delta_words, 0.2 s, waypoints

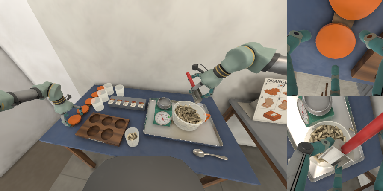R 272 322 423, -30 89 36, 83 6 55, 88, tips 0 -11 147, 67 41 145, -54 42 145. L -491 543 407, 0 100 0, 79 0 62, 96, tips 0 56 147, 48 -28 147, -49 -28 147. Base. Head 0 40. Camera 1368, 0 65 76, 100 0 0

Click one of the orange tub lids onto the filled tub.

R right 0 close 15t500522486i499490502m505479502 L down 19 tipaway 0 open 1t500500500i500500500m500500500 B500500500 E500500
